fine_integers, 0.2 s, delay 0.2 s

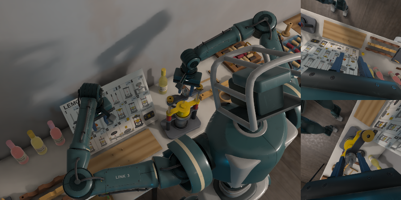R 384 -39 288, 0 0 -100, 73 68 0, 38. L 399 361 331, 0 0 -100, -9 100 0, 42. Base. Camera -216 492 1321, 50 -29 -81, -52 -86 -1
38371,-3911,28771,12465,28808,9,3823,39937,36113,33138,1421,-31356,10,4219,0,0,0

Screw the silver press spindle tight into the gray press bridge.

38425,-3926,28765,-2105,31371,-76,3823,39940,36111,33146,1419,-31358,7,4219,4,-14,0
